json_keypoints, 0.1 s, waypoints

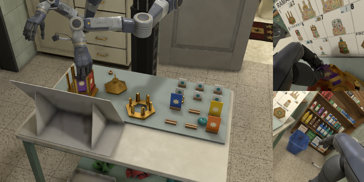R 421 -432 1003, 42 5 -90, 90 9 43, 96, tips 15 -12 123, 21 106 124, 4 106 125, -13 107 122, -28 104 102. L 629 -54 982, 7 0 -100, -78 -62 -6, 0, tips 15 -41 124, 24 -52 126, 6 -53 124, -10 -43 56, -22 -42 51. Base. Camera 1598 583 1813, -73 -27 -63, -35 94 1
{"right": {"points": [370.0, -437.0, 1111.9, 368.7, -436.7, 978.6, 473.1, -426.4, 1028.1], "thumb": [15.0, -12.0, 123.1], "index": [21.1, 105.6, 124.2], "middle": [4.0, 106.3, 125.3], "ring": [-12.5, 106.7, 121.6], "little": [-28.1, 104.4, 102.2]}, "left": {"points": [620.5, -53.7, 1101.2, 621.5, -59.7, 981.0, 637.2, -47.4, 982.2], "thumb": [14.8, -41.2, 123.7], "index": [23.7, -51.6, 125.7], "middle": [6.1, -52.9, 124.4], "ring": [-10.3, -43.0, 55.5], "little": [-21.9, -41.8, 50.5]}, "base": [0.0, 0.0, 0.000]}

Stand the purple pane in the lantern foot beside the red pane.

{"right": {"points": [370.7, -436.6, 1112.5, 368.5, -436.4, 979.3, 473.2, -426.0, 1028.0]}, "left": {"points": [619.9, -52.2, 1094.0, 621.8, -59.7, 973.8, 637.6, -47.2, 975.0], "thumb": [22.9, -87.9, 91.1], "index": [16.5, -26.7, 111.7], "middle": [4.2, -31.0, 109.7], "ring": [-10.5, -43.3, 55.4], "little": [-21.5, -41.8, 50.5]}, "base": [0.4, 0.0, 0.000]}
